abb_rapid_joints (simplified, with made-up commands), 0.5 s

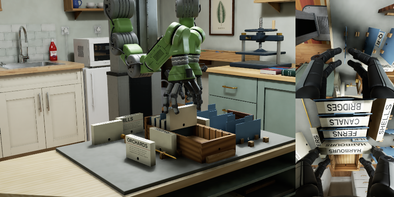R joints 5 11 37 73 120 148 25, 579 -244 155, 14 -1 -99, 0 100 -1, 121, tips 18 -68 147, 18 69 146, -18 48 150, -18 -49 150. L joints -36 -35 77 73 129 145 -19, 352 -28 134, -1 -12 -99, 100 1 -1, 15, tips 18 15 146, 18 -16 146, -18 -16 146, -18 16 147. Torso joints 739. Base. Camera 1609 -1111 446, -81 56 -19, 57 82 -3
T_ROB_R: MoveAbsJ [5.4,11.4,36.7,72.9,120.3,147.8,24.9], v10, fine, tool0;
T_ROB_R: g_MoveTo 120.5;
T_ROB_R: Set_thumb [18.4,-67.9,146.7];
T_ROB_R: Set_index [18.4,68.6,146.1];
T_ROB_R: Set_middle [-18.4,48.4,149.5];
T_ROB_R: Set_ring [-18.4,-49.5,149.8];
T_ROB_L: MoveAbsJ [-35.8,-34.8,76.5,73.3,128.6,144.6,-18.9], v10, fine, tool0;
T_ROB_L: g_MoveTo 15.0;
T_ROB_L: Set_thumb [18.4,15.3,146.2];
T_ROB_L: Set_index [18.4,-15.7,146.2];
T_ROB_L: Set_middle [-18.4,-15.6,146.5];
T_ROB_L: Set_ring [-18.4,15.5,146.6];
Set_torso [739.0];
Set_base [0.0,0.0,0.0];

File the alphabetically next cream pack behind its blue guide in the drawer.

T_ROB_R: MoveAbsJ [5.5,11.4,34.7,73.9,122.1,145.6,26.7], v30, fine, tool0;
T_ROB_R: g_MoveTo 105.7;
T_ROB_R: Set_thumb [18.4,-55.3,149.2];
T_ROB_R: Set_index [18.4,48.8,149.5];
T_ROB_R: Set_middle [-18.4,48.1,149.5];
T_ROB_R: Set_ring [-18.4,-49.7,149.7];
T_ROB_L: g_MoveTo 15.1;
T_ROB_L: Set_thumb [18.4,15.4,146.2];
T_ROB_L: Set_index [18.4,-15.8,146.1];
T_ROB_L: Set_middle [-18.4,-15.6,146.4];
T_ROB_L: Set_ring [-18.4,14.8,146.6];
